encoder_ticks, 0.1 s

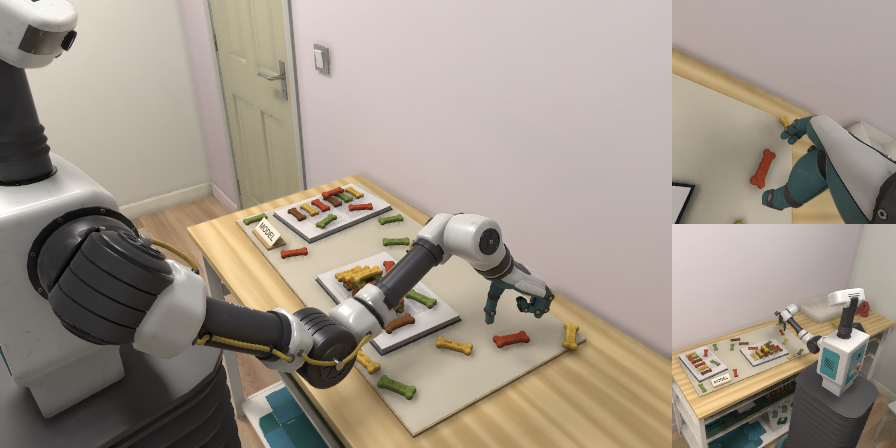R joints 44 5 69 -13 -78 27, 649 -327 80, 0 -1 -100, 86 -51 0, 78, tips 15 0 125, 24 93 125, 7 94 125, -10 40 66, -21 39 60. Torso joints 320. Base. Camera -81 -680 734, 56 66 -51, 74 -67 -5
2552,2109,2838,1899,1165,2354,78,15,0,125,24,93,125,7,94,125,-10,40,66,-21,39,60,320,0,0,2048

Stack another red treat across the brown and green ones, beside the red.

2547,2111,2823,1900,1185,2358,78,15,0,125,24,93,125,7,94,125,-10,41,65,-21,39,60,320,0,0,2048
